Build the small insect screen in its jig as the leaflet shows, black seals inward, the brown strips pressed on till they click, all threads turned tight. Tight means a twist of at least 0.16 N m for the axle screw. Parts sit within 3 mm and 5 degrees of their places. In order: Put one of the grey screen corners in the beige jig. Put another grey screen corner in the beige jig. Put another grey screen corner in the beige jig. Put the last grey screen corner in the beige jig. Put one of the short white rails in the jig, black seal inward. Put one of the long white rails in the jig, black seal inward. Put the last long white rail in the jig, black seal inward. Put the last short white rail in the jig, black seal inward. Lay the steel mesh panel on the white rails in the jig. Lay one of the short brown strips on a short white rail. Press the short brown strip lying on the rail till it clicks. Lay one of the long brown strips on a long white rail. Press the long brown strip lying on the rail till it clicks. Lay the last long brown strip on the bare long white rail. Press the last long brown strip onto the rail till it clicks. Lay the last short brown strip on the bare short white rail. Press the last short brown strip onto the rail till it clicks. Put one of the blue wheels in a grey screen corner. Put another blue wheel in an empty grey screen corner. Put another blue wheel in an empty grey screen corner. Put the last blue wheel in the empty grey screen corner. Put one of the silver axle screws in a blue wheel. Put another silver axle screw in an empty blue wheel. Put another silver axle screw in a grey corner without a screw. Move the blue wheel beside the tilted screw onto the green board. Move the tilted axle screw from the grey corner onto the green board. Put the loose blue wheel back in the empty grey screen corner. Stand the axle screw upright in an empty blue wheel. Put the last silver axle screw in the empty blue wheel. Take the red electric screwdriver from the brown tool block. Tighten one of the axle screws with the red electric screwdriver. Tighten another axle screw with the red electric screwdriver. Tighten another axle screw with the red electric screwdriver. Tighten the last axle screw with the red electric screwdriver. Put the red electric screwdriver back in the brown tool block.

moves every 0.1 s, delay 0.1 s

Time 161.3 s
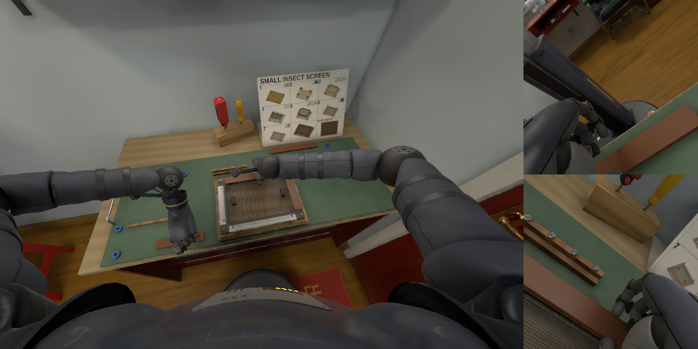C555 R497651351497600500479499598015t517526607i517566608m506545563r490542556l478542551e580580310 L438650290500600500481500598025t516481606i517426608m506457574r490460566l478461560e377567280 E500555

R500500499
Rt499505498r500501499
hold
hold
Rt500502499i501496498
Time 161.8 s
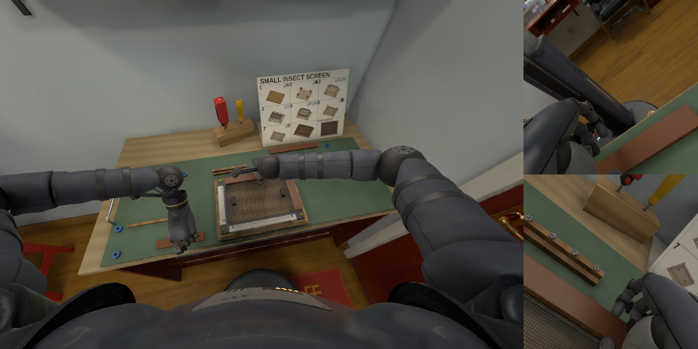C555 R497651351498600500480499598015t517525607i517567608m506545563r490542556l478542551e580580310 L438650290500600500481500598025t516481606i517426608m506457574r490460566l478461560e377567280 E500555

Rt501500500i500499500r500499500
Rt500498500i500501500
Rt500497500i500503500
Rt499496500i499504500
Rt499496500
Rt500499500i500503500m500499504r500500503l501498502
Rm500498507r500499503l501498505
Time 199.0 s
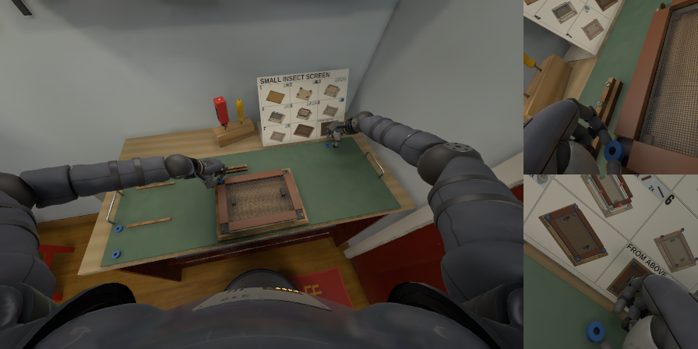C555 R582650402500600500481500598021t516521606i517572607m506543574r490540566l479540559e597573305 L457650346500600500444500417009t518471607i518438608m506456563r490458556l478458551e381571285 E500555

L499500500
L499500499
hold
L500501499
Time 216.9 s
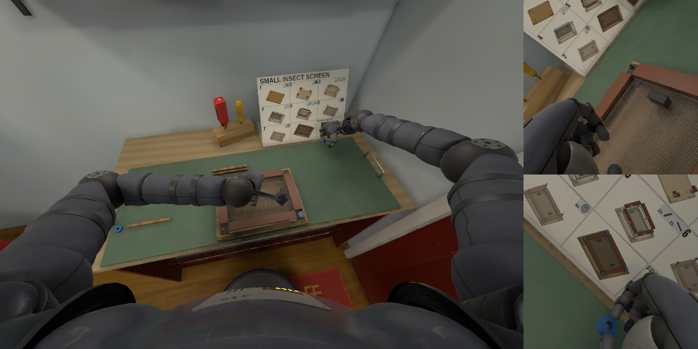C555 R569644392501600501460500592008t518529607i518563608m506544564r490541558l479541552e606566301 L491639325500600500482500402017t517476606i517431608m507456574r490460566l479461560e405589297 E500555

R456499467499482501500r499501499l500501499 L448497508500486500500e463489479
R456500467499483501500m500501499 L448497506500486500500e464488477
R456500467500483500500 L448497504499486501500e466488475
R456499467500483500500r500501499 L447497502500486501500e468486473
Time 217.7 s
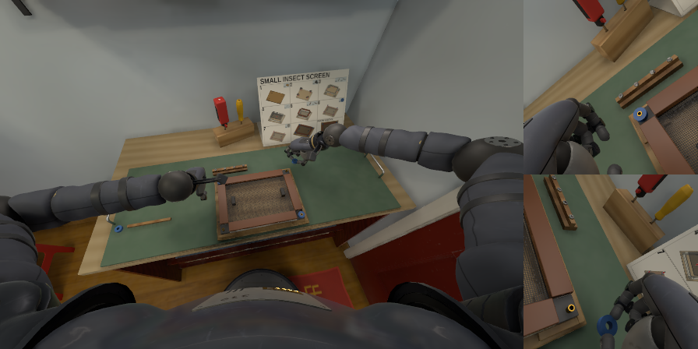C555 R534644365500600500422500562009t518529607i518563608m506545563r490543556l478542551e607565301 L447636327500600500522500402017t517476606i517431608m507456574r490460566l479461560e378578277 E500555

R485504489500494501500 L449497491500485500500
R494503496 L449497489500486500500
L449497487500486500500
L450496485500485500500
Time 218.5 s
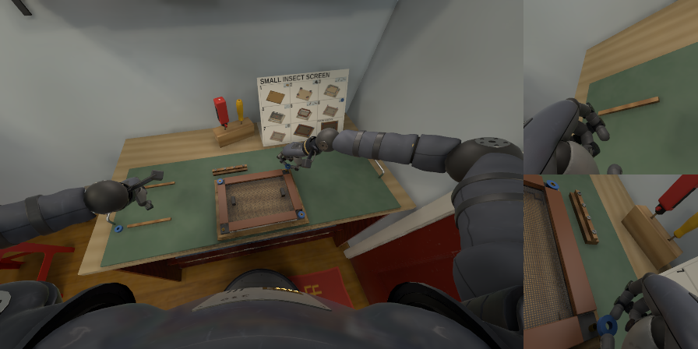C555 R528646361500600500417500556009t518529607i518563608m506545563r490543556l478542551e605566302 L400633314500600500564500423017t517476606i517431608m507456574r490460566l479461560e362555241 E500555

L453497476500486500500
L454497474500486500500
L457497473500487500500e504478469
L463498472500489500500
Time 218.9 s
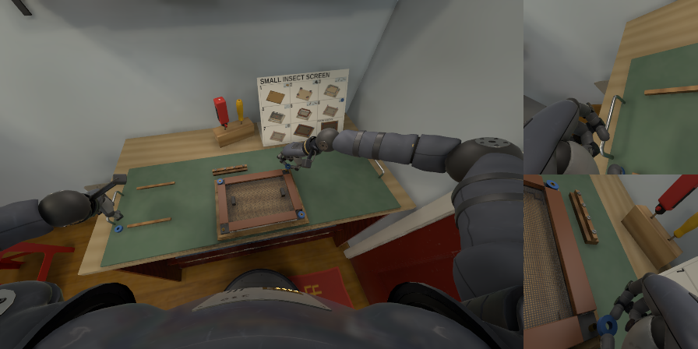C555 R528646361500600500417500556009t518529607i518563608m506545563r490543556l478542551e605566302 L379632303500600500579500438017t517476606i517431608m507456574r490460566l479461560e363543227 E500555

L475498479500492500500
L489499490
R500500500
L500500501
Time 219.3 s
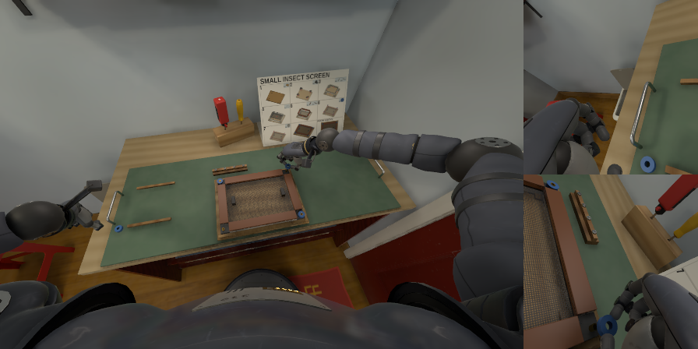C555 R528645361500600500417500556009t518529607i518563608m506545563r490543556l478542551e605566302 L373631297501600500583500444017t517476606i517431608m507456574r490460566l479461560e364539222 E500555

hold
R499502498
R497508496500499499500
R497510496
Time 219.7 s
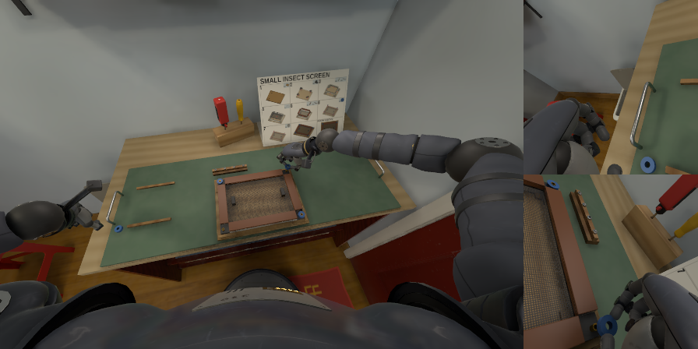C555 R528646360500600500417500556009t518529607i518563608m506545563r490543556l478542551e605566302 L373631297500600500583500444017t517476606i517431608m507456574r490460566l479461560e364539222 E500555

R498507498
R500504499
R500502499
R500501500
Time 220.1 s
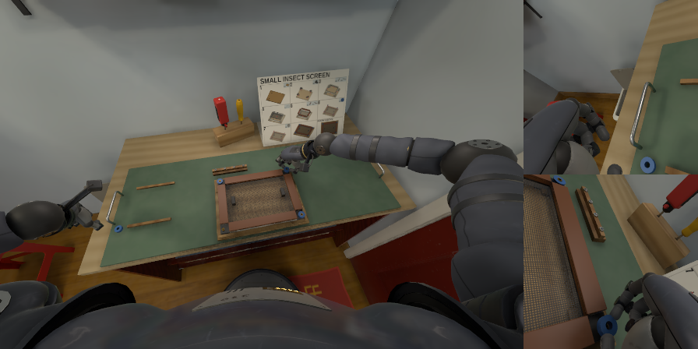C555 R527649359501600500417500555009t518529607i518563608m506545563r490543556l478542551e604567302 L373631297500600500583500444017t517476606i517431608m507456574r490460566l479461560e364539221 E500555

hold
R500500501
R501500501
hold
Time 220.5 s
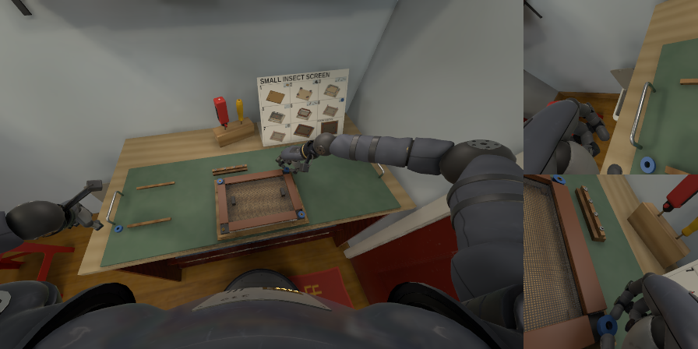C555 R527649359501600500417500555009t518529607i518563608m506545563r490543556l478542551e604568302 L373631297500600500583500444017t517476606i517431608m507456574r490460566l479461560e364539221 E500555

R501500499
hold
R500501500
R499501500
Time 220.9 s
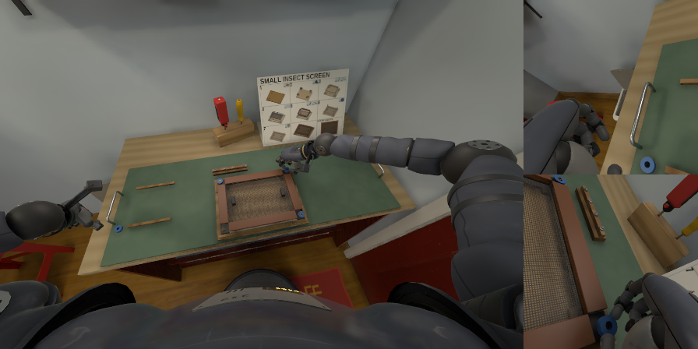C555 R528650359500600500417500555009t518529607i518563608m506545563r490543556l478542551e604568302 L373631297500600500583500444017t517476606i517431608m507456574r490460566l479461560e364539221 E500555

R499501500
R500501500
hold
hold
R500502500
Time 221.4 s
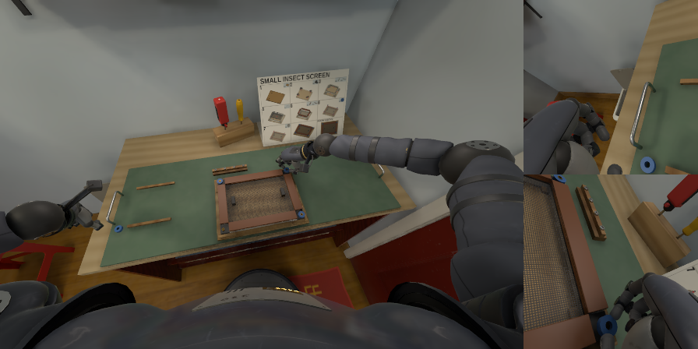C555 R528650359500600500417500555009t518529607i518563608m506545563r490543556l478542551e604568302 L373631297500600500583500444017t517476606i517431608m507456574r490460566l479461560e364539221 E500555

R500504500
hold
hold
hold
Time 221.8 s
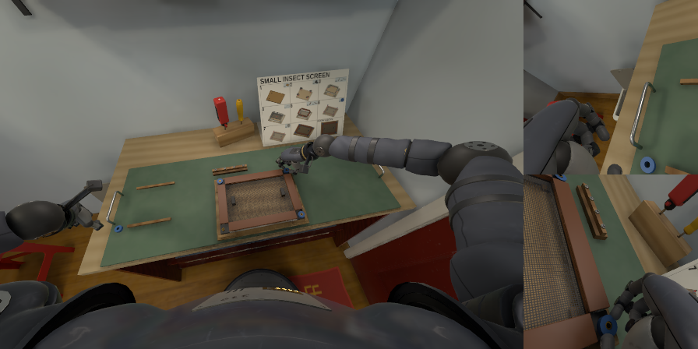C555 R528651359500600500417500555009t518529607i518563608m506545563r490543556l478542551e604569302 L373631297500600500583500444017t517476606i517431608m507456574r490460566l479461560e364539221 E500555

Rt500502498i501496498 Lt500503500i500497500
Rt501500500i500499500
Rt500498500i500501500
Rt499497500i499503500
Rt499496500i500504500
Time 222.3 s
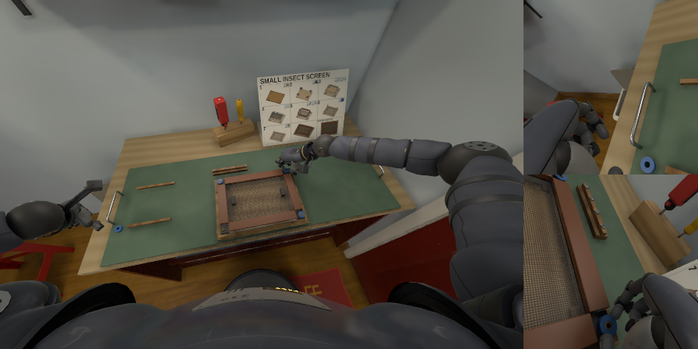C555 R527651359500600500417500555010t518529607i518563609m506545563r490543556l478542551e604569302 L373631297500600500583500444022t517478606i517428608m507456574r490460566l479461560e364539221 E500555

Rt499495500i499506500m500499503r500499502l500499501
Rt500498500i500504499m500500506r500497503l500499503
Rm500500506r500498506l500499503
R501495499500501500500m500500506r500499504l501498505 L500501500500504500500
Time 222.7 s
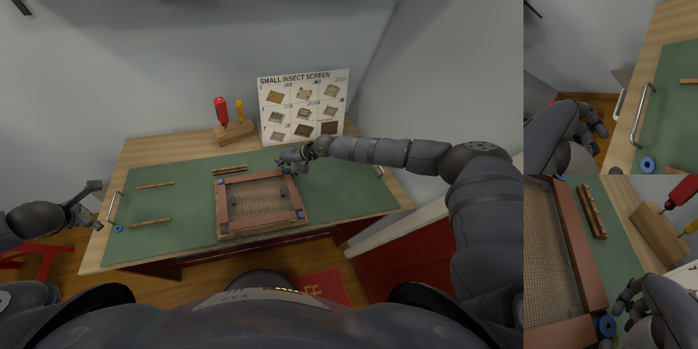C555 R527651359500600500417500555018t517524607i517569608m506544567r490540558l478541553e604569302 L373631297500600500583500444022t517479606i517428608m507456574r490460566l479461560e364539221 E500555

R501485499500502500500m500499505r500500503l500500503 L500502500500512500500
R508478494500504500500m500499504r500500502l500500503 L500502499500517501500
R519476485500506500500r500500502l500500502 L500503499500519500500
R530480477500508500500r500500502 L501503500500519500500
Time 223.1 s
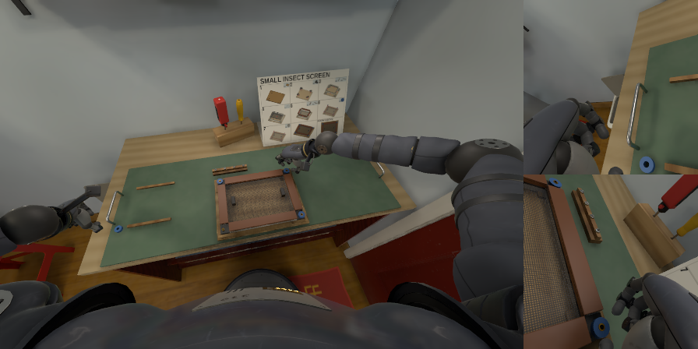C555 R530644357501600500419500559017t517524607i517570608m506543573r490540563l478540557e610564298 L373632297500600500570500429022t517479606i517428608m507456574r490460566l479461560e365536219 E500555

R537485472500510501500m500500501r500500502l501500501 L501502500501519500500
R540490470499510500500r500500502l501500501 L501502499500519500500
R540491469499510500500e531490461 L500503500500519500500
R539491469499510500500 L499503500500519500500
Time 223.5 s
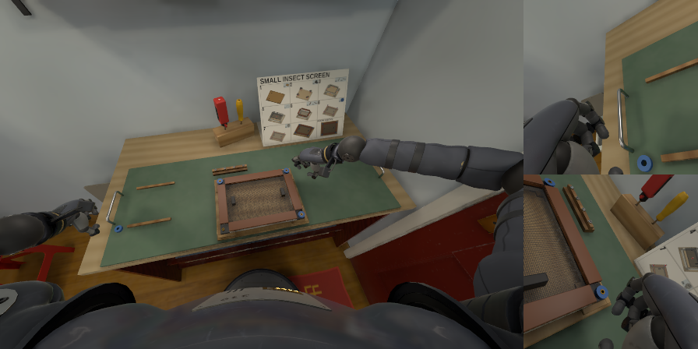C555 R546638345500600500429500570017t517524607i517570608m506543574r490540565l479540559e625560282 L373634297500600500547500412022t517479606i517428608m507456574r490460566l479461560e366532218 E500555

R539491469500510500500l500499501 L500503500500519500500
R540492469500510500500 L500503500500518500500
R540491470499509500500 L500503500501518499500
R540491470499509500500 L500503500500519499500
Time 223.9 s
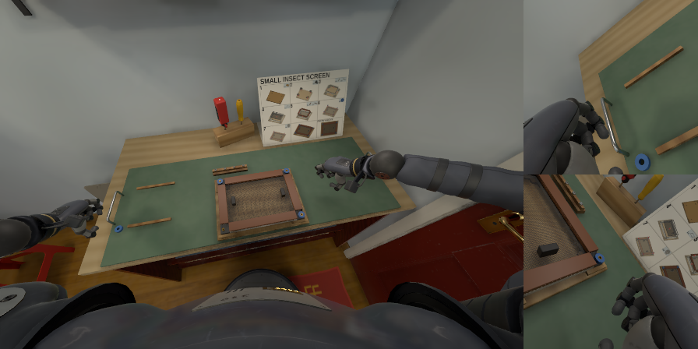C555 R562635333500600500439500580017t517524607i517570608m506543574r490540566l479539560e634558266 L373635297499600499523500403022t517479606i517428608m507456574r490460566l479461560e367530218 E500555

R540491470500510500500 L500503501500519500500
R539491470500510500500 L500503501500519500500
R539491469499510499500 L500503500500519500500
R540491469499510499500 L500503500500518500500
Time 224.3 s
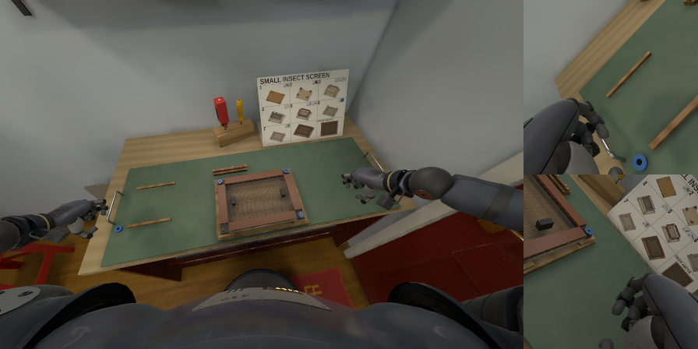C555 R579630320500600501452499588017t517524607i517570608m506543574r490540566l479539560e640553242 L373637297500600500494500400022t517479606i517428608m507456574r490460566l479461560e367526224 E500555

R540492470499510500500e496492443 L500503500500518500500
R536492472500509500500 L500503500500519500500
R531493476500508500500 L500503500500519500500
R522495484499505500500 L500503501500519499500
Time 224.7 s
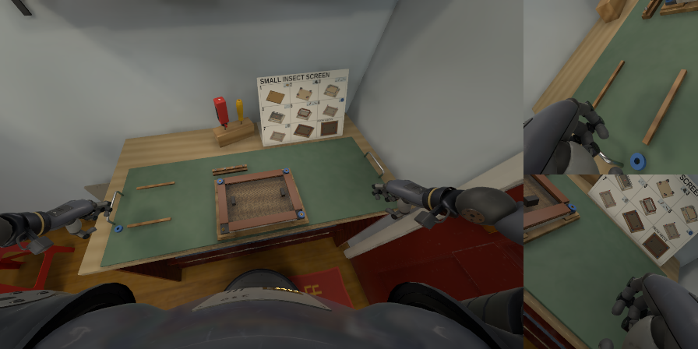C555 R597626307500600500466500594017t517524607i517570608m506543574r490540566l479539560e638549217 L373638297500600500465500406022t517479606i517428608m507456574r490460566l479461560e366524231 E500555

R510498494499502500500 L500504501500518499500
L500504501500518500500
L500503501500519500500
R500500500 L500503500500519500500
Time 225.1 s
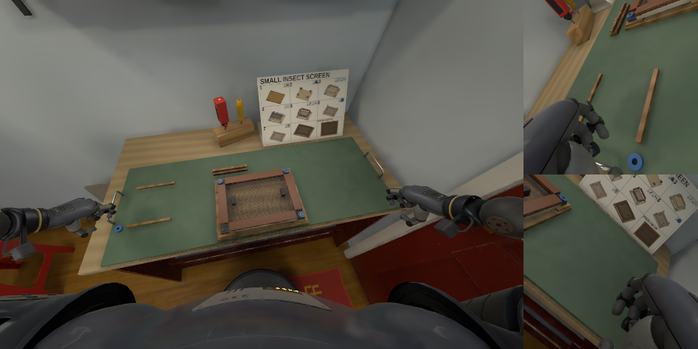C555 R602625302500600499470501595017t517524607i517570608m506543574r490540566l479539560e636547210 L373639298500600500437500422022t517479606i517428608m507456574r490460566l479461560e366527237 E500555

L500503500500519500500
L500502500500514500500
L500501500500506500500
L500500500
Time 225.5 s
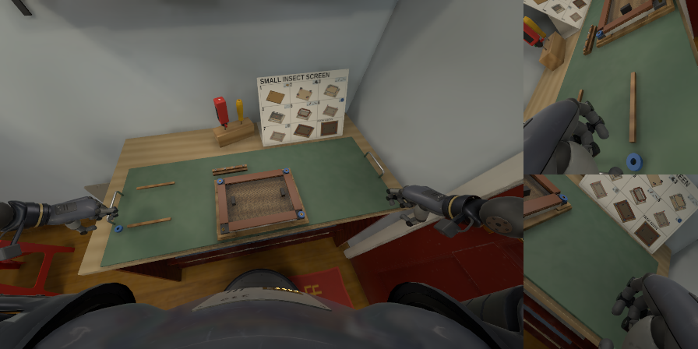C555 R602625302500600499470501595017t517524607i517570608m506543574r490540566l479539560e636547210 L373641298500600500421500439022t517479606i517428608m507456574r490460566l479461560e365530240 E500555

hold
hold
L500501500500508500500
L500503500500516500500
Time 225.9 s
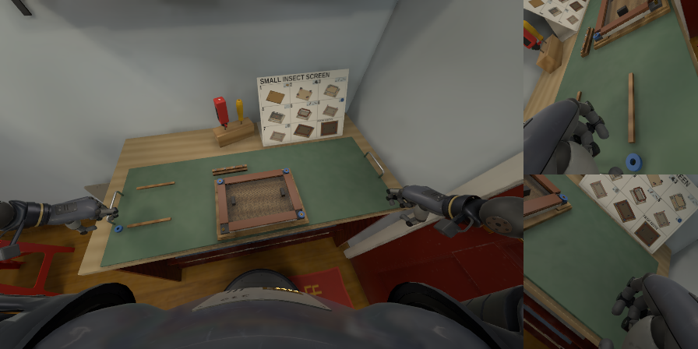C555 R602625302500600499470501595017t517524607i517570608m506543574r490540566l479539560e636547211 L373641298500600500421500439022t517479606i517428608m507456574r490460566l479461560e365530240 E500555

L500504500500519500500
L500503501500519500500
L500503500500519500500
L500503500500519500500
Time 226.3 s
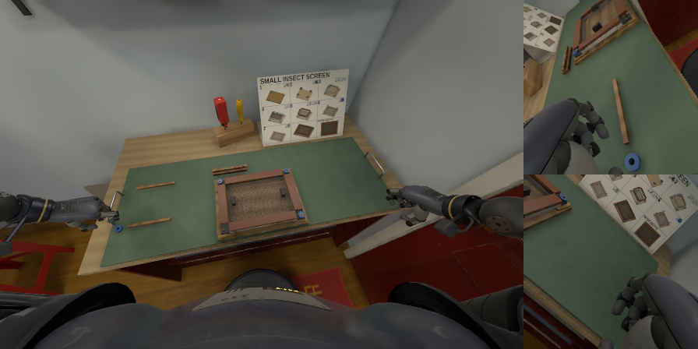C555 R602625302500600499470501595017t517524607i517570608m506543574r490540566l479539560e636547210 L373642298500600500406500466022t517479606i517428608m507456574r490460566l479461560e363538241 E500555

L501503500500519500500
L501503500500519500500
L500503501500519500500
L500503500499518500500
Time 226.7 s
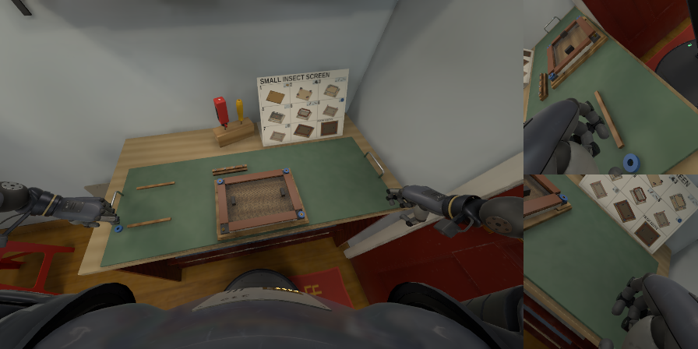C555 R602625302500600499470501595017t517524607i517570608m506543574r490540566l479539560e636547210 L373643298500600501400500495022t517479606i517428608m507456574r490460566l479461560e362548240 E500555

L500503500499518500500
L500503500500519500500
L500503500500519500500
R500500500 L501503501500519501500
